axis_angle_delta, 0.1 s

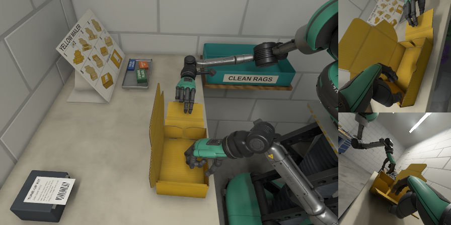R 488 -161 69, 7 67 -74, 6 74 67, 30, tips 15 24 125, 23 69 125, 6 70 125, -10 40 66, -21 39 60. L 458 117 97, 16 18 -97, -83 55 -3, 34, tips 15 -22 124, 24 -71 125, 6 -71 125, -10 -40 66, -21 -39 59. Base. Camera 545 483 670, 2 -72 -69, -100 -4 2

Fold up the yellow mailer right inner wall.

right position: 0.0 0.0 0.0; gripper: 3.0; thumb: 0.0 0.1 0.0; middle: 0.0 0.0 0.0; ring: 0.0 0.0 0.0; little: 0.1 -0.1 0.1
left position: -0.9 -0.9 0.1; rotation: -0.28 0.38 0.88 13.5; gripper: 3.4; thumb: 0.0 0.0 0.0; index: 0.0 0.0 0.0; middle: 0.0 0.0 0.0; ring: 0.0 0.0 0.0; little: 0.0 0.0 -0.1
base: 0.0 0.0 0.0
